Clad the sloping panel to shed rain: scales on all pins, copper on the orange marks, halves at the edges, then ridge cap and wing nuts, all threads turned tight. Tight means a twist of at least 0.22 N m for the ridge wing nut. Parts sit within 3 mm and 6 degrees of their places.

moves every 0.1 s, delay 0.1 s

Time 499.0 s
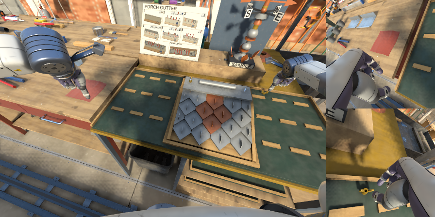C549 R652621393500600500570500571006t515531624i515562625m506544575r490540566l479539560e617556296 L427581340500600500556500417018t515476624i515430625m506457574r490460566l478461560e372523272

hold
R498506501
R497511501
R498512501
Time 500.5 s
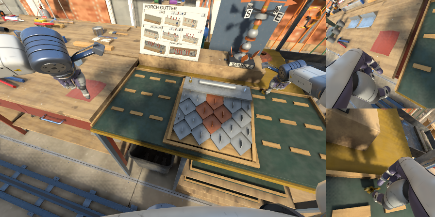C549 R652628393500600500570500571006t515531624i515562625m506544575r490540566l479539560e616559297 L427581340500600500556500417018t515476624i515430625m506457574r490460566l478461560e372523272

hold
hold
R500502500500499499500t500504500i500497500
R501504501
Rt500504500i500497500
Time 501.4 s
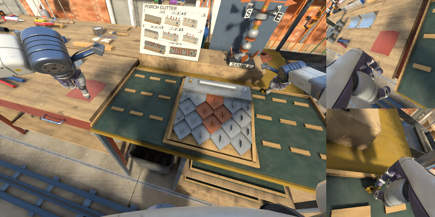C549 R652629393501600500569499572000t515537624i516557625m506544575r490540566l479539560e616560297 L427581340500600500556500417018t515476624i515430625m506457574r490460566l478461560e372523272

Rt500504500i500496500
Rt500502499i500498499
R500498500t500507497i501493497m500500498r500500498l500500498
R500490500t501513495i502488495m500500497r500500497l501500497
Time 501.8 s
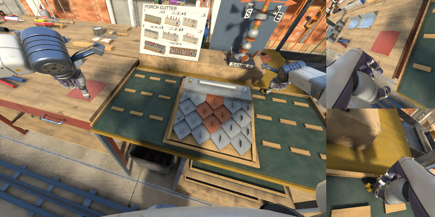C549 R652628393501600500569499572000t515539625i516555626m506544575r490540566l479539560e616559297 L427581340500600500556500417018t515476624i515430625m506457574r490460566l478461560e372523272

R498479499500501500500t501513495i502487495m500500497r500500497
R488470494500508500500m500500497r500500497l501501497
R476466488499516500500m500500497r500500497
R466467484500523500500m500500497r500500497l500500498
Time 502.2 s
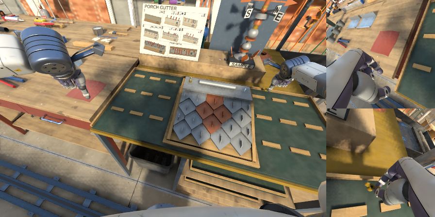C549 R650622392501600500572499569000t515540624i516554625m506544571r490540563l479540556e618555295 L427581340500600500556500417018t515476624i515430625m506457574r490460566l478461560e372523272

R462470482500526500500m500500497r500500497l500500498
R461471481500527500500
R460472481499527501500m500500497r500501497l500501498
R459471481499528501500
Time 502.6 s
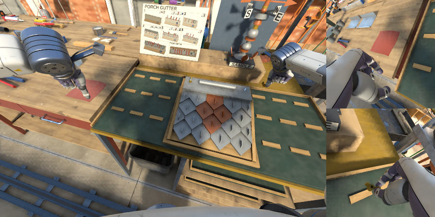C549 R637609386501600501591499542000t515540624i516554625m506544568r490540559l479540554e621548292 L427581340500600500556500417018t515476624i515430625m506457574r490460566l478461560e372523272

R459472481499528501500m500500497l500501498
R459476480499528500500m500500497r499501499
R458482480499528500500
R458488480499529500500e482490518
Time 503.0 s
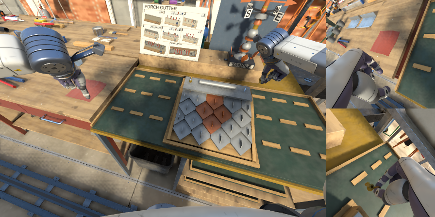C549 R621598378500600501600499504000t515540624i516554625m506544564r490541557l478541552e617544296 L427581340500600500556500417018t515476624i515430625m506457574r490460566l478461560e372523272

R458493481499529501500m500501499r500501499e481487517
R462499483499525501500e482487515
R468504485499521501500e484490513
R481504491499513501500e489491508
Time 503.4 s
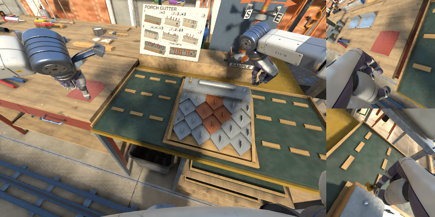C549 R603595370501600501593500464000t515540624i516554625m506545563r490542556l478541551e609539303 L427582340500600500556500417018t515476624i515430625m506457574r490460566l478461560e372524272

Re495497504
hold
R500501500499500500500
hold
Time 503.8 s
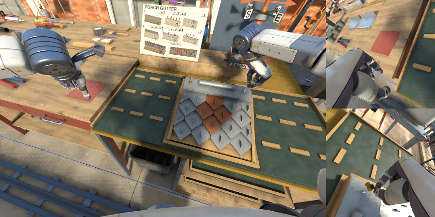C549 R600596368500600500590500457000t515540624i516554625m506545562r490542556l478541551e608538303 L427582340500600500556500417018t515476624i515430625m506457574r490460566l478461560e372524272

hold
hold
hold
R498502501500504498500e493496505
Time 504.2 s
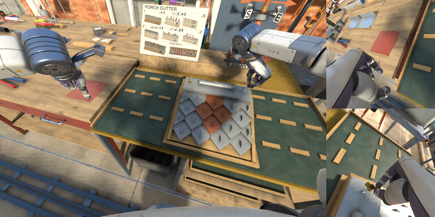C549 R600596368500600500590499457000t515540624i516554625m506545562r490542556l478541551e608538304 L427582340500600500556500417018t515476624i515430625m506457574r490460566l478461560e372524272

R495503503500508495500e485493510
R492504505500510493500e479492514
R493504504500510493500e480494513
R496505502e487497509
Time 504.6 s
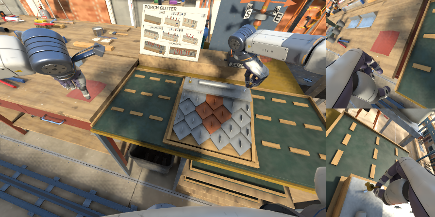C549 R598597369506600499586495449000t515540624i516554625m506545562r490542556l478541551e603536307 L427581340500600500556500417018t515476624i515430625m506457574r490460566l478461560e372524272

R499506500
R501507498
R502507497500500500500
R501507498
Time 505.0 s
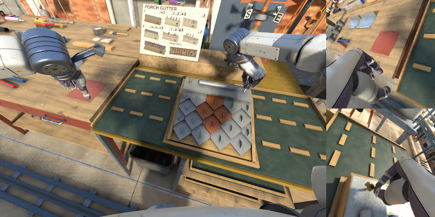C549 R597600369509600499583492445000t515540624i516554625m506545562r490542556l478541551e600536309 L427582340500600500556500417018t515476624i515430625m506457574r490460566l478461560e372524272

R500507500
R499507501
R500507501500501500500
R500504501500506500500
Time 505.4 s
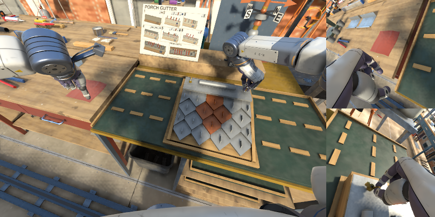C549 R598602369510600499583491444000t515540624i516554625m506545562r490542556l478541551e600537309 L427582340500600500556500417018t515476624i515430625m506457574r490460566l478461560e372524272

R499502501500513500500
R497500502500520500500
R497500503500524500500
R497500502500517500500
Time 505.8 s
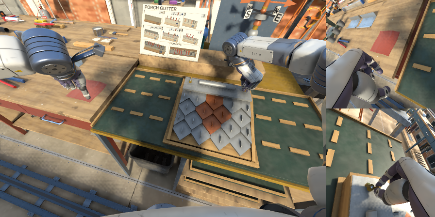C549 R597603369509600498573491432000t515541624i516554625m506545562r490542556l478541551e597539312 L427581340500600500556500417018t515476624i515430625m506457574r490460566l478461560e372524272

R499500501500507500500
Rt503511496i503487494r500501499l500501500
hold
hold
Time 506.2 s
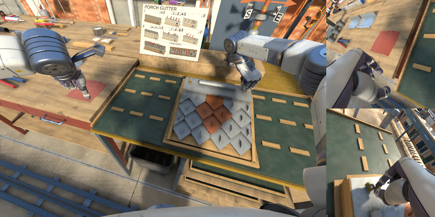C549 R597603370509600496561491422000t515541624i517554625m506545562r490542556l478542551e594541314 L427581340500600500556500417018t515476624i515430625m506457574r490460566l478461560e372524272

R500500501t500506498i500493498
Rt499500500i499500500r500499500l500499500
Rt499498500i499502500
Rt500495500i499503500
Rt500489500i498510500m500500502r500499502l501500501
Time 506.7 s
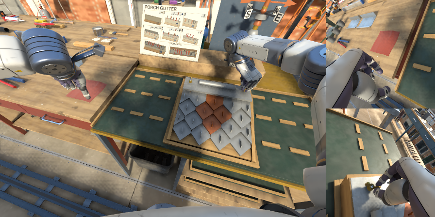C549 R597603370509600496562492422000t515539624i517557625m506545562r490542556l478541551e594541314 L427581340500600500556500417018t515476624i515430625m506457574r490460566l478461560e372524272

Rt500484501i498516500m500497504r500499504l501497503
Ri499513500m500499505r500499507l501498505
Ri500506500m500499508l500499503
Ri500501500r500499503l500500502
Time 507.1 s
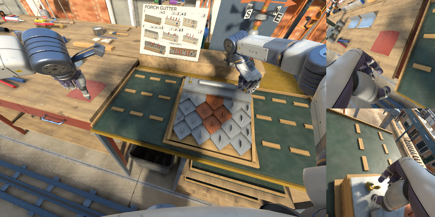C549 R597603370509600496562492422018t515524625i515571625m506544567r490540561l478539555e594541314 L427582340500600500556500417018t515476624i515430625m506457574r490460566l478461560e372524272

Rm500500505r500500502l500500502
Rr500500502
Rm500500502r500500502
Rr500500502l501500502
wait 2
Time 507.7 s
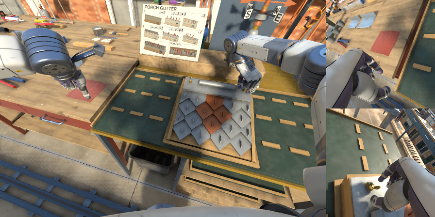C549 R597603370509600496562491422020t515522625i515572625m507543574r490540566l479539559e594541314 L427582340500600500556500417018t515476624i515430625m506457574r490460566l478461560e372524272

Rl500500501
R503501500501500501500
R507501501502500504500
R511500502503500506500
R513500502503500507500
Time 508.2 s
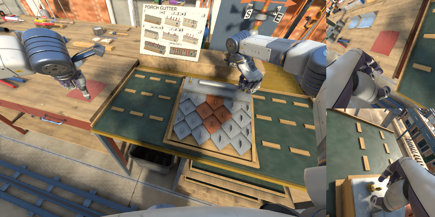C549 R599604370506600498562495422020t515522625i515572625m507543574r490540566l479539559e595541313 L427582340500600500556500417018t515476624i515430625m506457574r490460566l478461560e372524272

R516501502502500505500
R519501502
R520501495
R517500484
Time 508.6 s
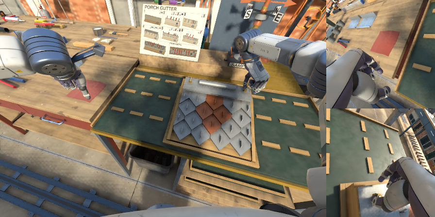C549 R605604371500600500562500422022t514521625i515572625m507543574r490540566l479539559e598542311 L427581340500600500556500417018t515476624i515430625m506457574r490460566l478461560e372524272

R508500476e524491482
R495500475
R482500483t499507499
R474500495t497506499
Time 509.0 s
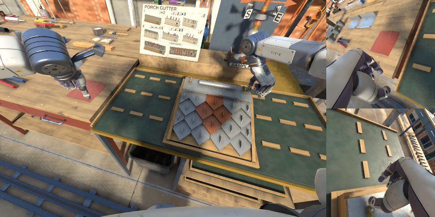C549 R606604363500600501562500421022t519520625i515572625m507543574r490540566l479539559e606539305 L427581340500600500556500417018t515476624i515430625m506457574r490460566l478461560e372524272

R474500510t496503499
R482501522t495500499
R496501526t496497500
R511501523t498494501
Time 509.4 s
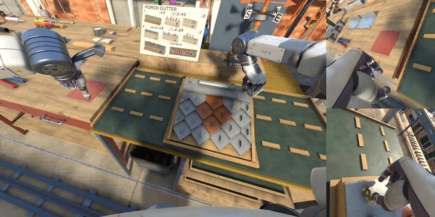C549 R599604368500600500562500421014t514529623i515572625m507543574r490540566l479539559e602540309 L427582340500600500556500417018t515476624i515430625m506457574r490460566l478461560e373524272

R522501513t501494501
R526501500t503494501
R522501488
R514500477t505500500
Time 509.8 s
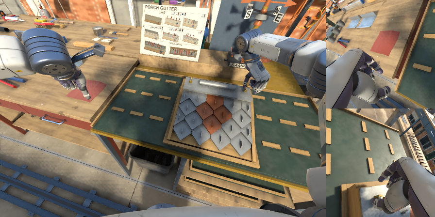C549 R606604371500600500562500422024t511518624i515572625m507543574r490540566l479539559e598541311 L427582340500600500556500417018t515476624i515430625m506457574r490460566l478461560e373524272

R500500474t505504500
R487500477t503507500
R477500488t500508500
R473500501t496507500
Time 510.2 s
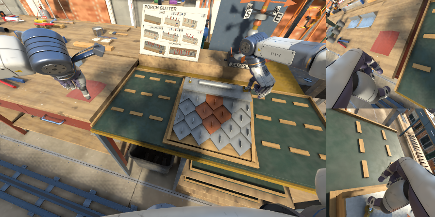C549 R605604363500600501562500421023t521519625i515572625m507543574r490540566l479539559e606540305 L427581340500600500556500417018t515476624i515430625m506457574r490460566l478461560e372524272

R477500514t494504499
R487501524t493499500
R502501526t495495500
R515501521t498493501
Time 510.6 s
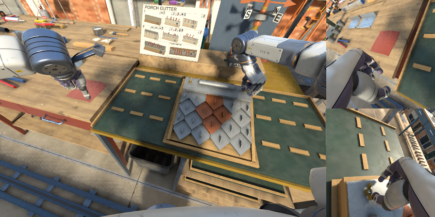C549 R599604369500600500562500421014t514529623i515572625m507543574r490540566l479539559e601540310 L427582340500600500556500417018t515476624i515430625m506457574r490460566l478461560e373524273

R524501508t500493501
R526501494t503495501
R519501482t504498500
R508501475t505502500
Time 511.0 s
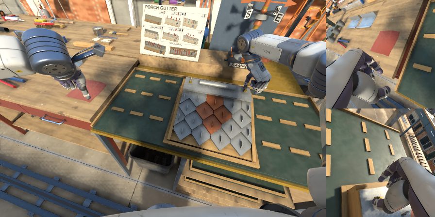C549 R607605370500600500562500422025t511517625i515572625m507543574r490540566l479539559e599542311 L427582340500600500556500417018t515476624i515430625m506457574r490460566l478461560e373524272

R494500475t504505500
R482500481t502508499e510492491
R474499493t498508499e497494501
R473500507t495506499
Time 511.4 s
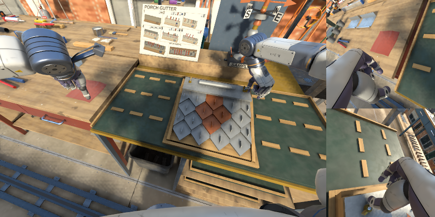C549 R604605362500600501562500421022t521520624i515572625m507543574r490540566l479539559e606540305 L427582340500600500556500417018t515476624i515430625m506457574r490460566l478461560e372524272

R480500518t493503500
R492501525t492498500
R507502524t496495501
R520502516t499493501
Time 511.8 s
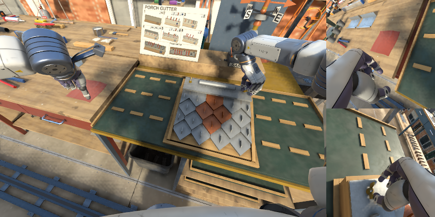C549 R599605370500600500562500421014t512528623i515572625m507543574r490540566l479539559e600540310 L427582340500600500556500417018t515476624i515430625m506457574r490460566l478461560e373524272

R526501502t501494501
R524500488t504496501
R515500479t506499501
R502500474t506503500
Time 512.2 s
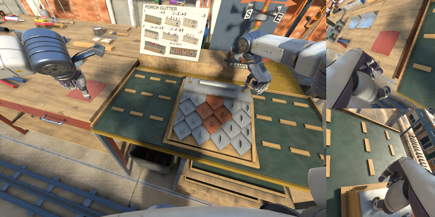C549 R608605369500600500562500422026t511516625i515572625m507543574r490540566l479539559e600541310 L427582340500600500556500417018t515476624i515430625m506457574r490460566l478461560e372524272

R488501477t504506500
R477500485t500508499
R473500498t497508499
R475500512t493506499
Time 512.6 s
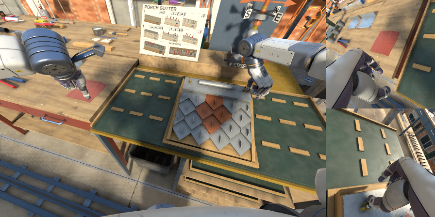C549 R602605363500600501561500421018t522524624i515572625m507543574r490540566l479539559e605540306 L427581340500600500556500417018t515476624i515430625m506457574r490460566l478461560e372524272

R485500522t492501500
R499501527t494496500
R512502521t497494501
R521502510t500493501
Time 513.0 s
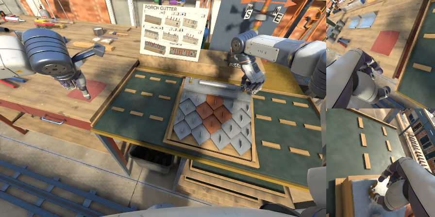C549 R600605370500600500562500421015t512527623i515572625m507543574r490540566l479539559e599541311 L427582340500600500556500417018t515476624i515430625m506457574r490460566l478461560e373524272

R520500500t502495501
R511500496t504497500
R503499496t506500500
Rt506503500
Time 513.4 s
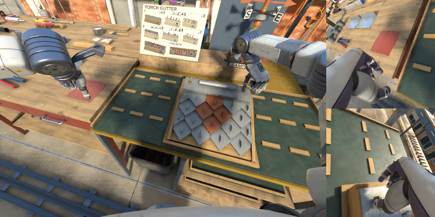C549 R605605371500600500562500422025t511517624i515572625m507543574r490540566l479539559e599542311 L427582340500600500556500417018t515476624i515430625m506457574r490460566l478461560e372524272

R499494500t506505500
R499487500t505506500
R493486501t504506500
R483494502t502506499
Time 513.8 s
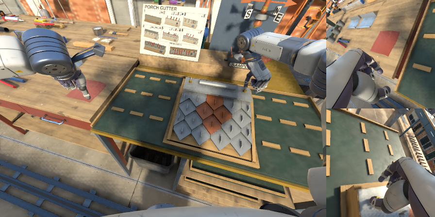C549 R605602371500600500562500422023t517519625i515572625m507543574r490540566l479539559e599541310 L427582340500600500556500417018t515476624i515430625m506457574r490460566l478461560e372524272

R480500503500489500500t500504499
R488502503500468500500t498500500
R497501501500451500500t497498500e525483480
R501500499500445500500
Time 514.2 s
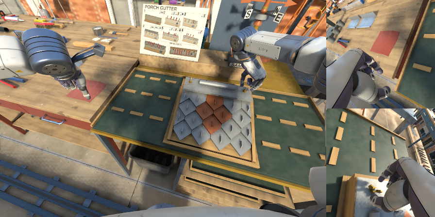C549 R600602372500600500581500441019t517524624i515572625m507543574r490540566l479539559e599538310 L427582340500600500556499417018t515476624i515430625m506457574r490460566l478461560e373524272

R501500498500444500500t499499500
R500500499500445500500
R499500500500445500500
R499500500500444501500
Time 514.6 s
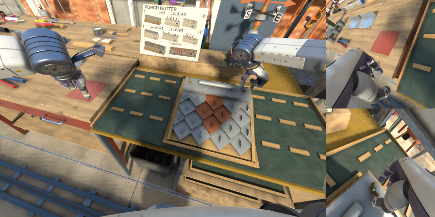C549 R600602372500600500599500515020t515522624i515572625m507543574r490540566l479539559e612534299 L427582340500600500556500417018t515476624i515430625m506457574r490460566l478461560e372524272

R499500500500444501500
R500500499501444500500
R500500499501446500500
R501500500501447501500
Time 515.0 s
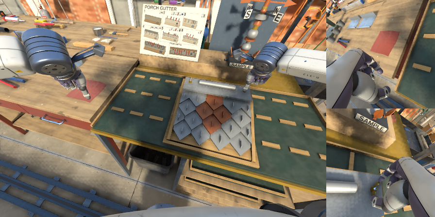C549 R599602372500600500560500580020t515522624i515572625m507543574r490540566l479539559e625537283 L427581340500600500556500417018t515476624i515430625m506457574r490460566l478461560e372524272

R500500501500450501500
R501500501501455500500
R501499501501458500500
R502499501501469501500
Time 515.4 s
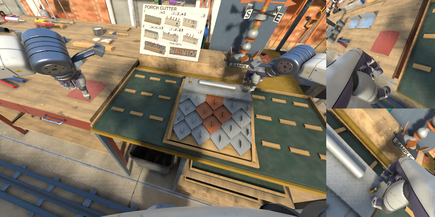C549 R599602372501600500497500600020t515522624i515572625m507543574r490540566l479539559e632542272 L427582340500600500556500417018t515476624i515430625m506457574r490460566l478461560e372524272

R501500501501484501500
R500501500500495500500
R500500500
hold
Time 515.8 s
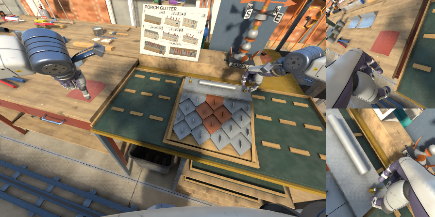C549 R599602372500600501476499597020t515522624i515572625m507543574r490540566l479539559e632543271 L427582340500600500556500417018t515476624i515430625m506457574r490460566l478461560e372524272

R500501500t500505500i500494500
R500505499500503500500t500511500i501488500
R501509499499506500500t500509500i500491500
R501510499499506500500t500504499i500495499m500500499
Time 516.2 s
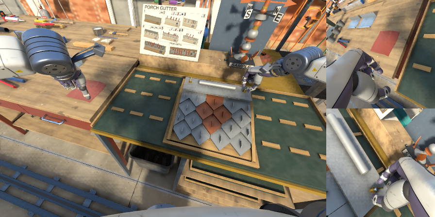C549 R600603372500600500480500598007t515531624i516562626m507543574r490540566l479539559e632544271 L427582340500600500556500417018t515476624i515430625m506457574r490460566l478461560e372524272

R500509500500505500500t500502500i500497500m499500500
R500506500500505500500t500502500
R500502500500505500500i500501500m500500501
R500500499500505500500i500496499
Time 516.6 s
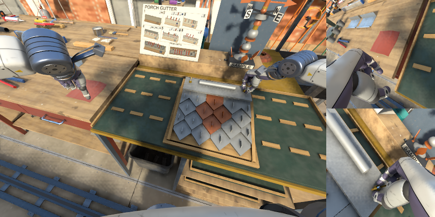C549 R600605372500600500486500599004t515533624i516561626m506543574r490540566l479539559e632544271 L427582340500600500556500417018t515476624i515430625m506457574r490460566l478461560e372524272

R500500499500507500500t500505498i501491497m500500498r500500498l500500498
R501500500500517500500t501510496i502486495m500500497r500500497l501500497
R501500500499527500500t501510496i503486495m500500497r500500497
R500500499499533500500t501510497i502486495m500500497r500500497l501501497e494493512
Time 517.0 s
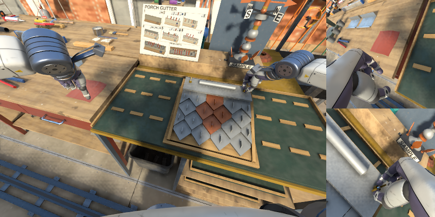C549 R600606372500600500503500600001t515535623i516560625m506543572r490540564l479539557e632544271 L427582340500600500556500417018t515476624i515430625m506457574r490460566l478461560e372524272

R500500499500535500500m500500497r500500497
R500500499500536499500t503510497m500500497r500500497l500500498
R500500499500535499500i502487496m500500497r500500497l500500498
R500500499499535500500m500500497l500500498e485490524
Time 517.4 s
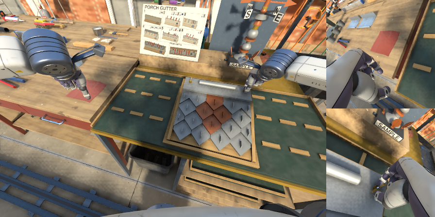C549 R600606372499600500549500587001t514535623i516559625m506544569r490540560l479540554e629541277 L427582340500600500556500417018t515476624i515430625m506457574r490460566l478461560e372524272

R501500498499535500500m500500497r500501497l500501498
R501500498499536500500
R500500498499535499500m500500497l500501499
R500500498499535499500r499501499l500501499
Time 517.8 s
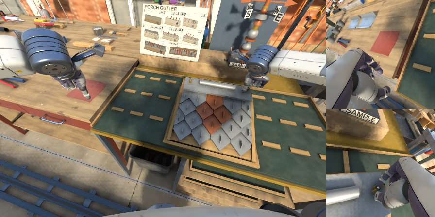C549 R600605372499600500584501554001t514535623i516559625m506544566r491541557l479541552e623538286 L427582340500600500556500417018t515476624i515430625m506457574r490460566l478461560e372524272

R501500498499535500500
R501500498499535500500t506512497m500501499r499501499e478498524
R500500497499536500500
R500500497499536500500
